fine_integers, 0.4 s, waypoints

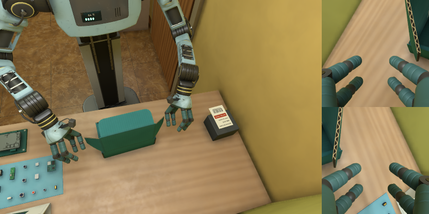R 482 -243 157, 65 27 -71, 72 -51 47, 40, tips 18 -28 131, 19 28 131, -19 27 131, -19 -28 131. L 516 158 156, 60 -38 -70, -80 -38 -47, 39, tips 19 28 131, 19 -28 131, -19 -27 131, -19 28 131. Base. Camera 791 -126 915, -43 29 -86, 40 91 11
48237,-24281,15667,23674,14778,11421,3987,1842,-2814,13068,1857,2793,13121,-1857,2744,13076,-1857,-2784,13098,51599,15836,15579,-22759,17098,-11822,3909,1865,2776,13111,1857,-2752,13109,-1857,-2748,13148,-1857,2778,13133,0,0,0

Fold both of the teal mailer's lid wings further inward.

48261,-23410,15626,23728,14663,11393,3966,1904,-2857,13136,1857,2778,13070,-1857,2772,13081,-1857,-2747,13038,51501,14926,15532,-22753,17102,-11822,3923,1869,2790,13114,1857,-2837,13116,-1857,-2752,13144,-1857,2853,13124,10,6,-1
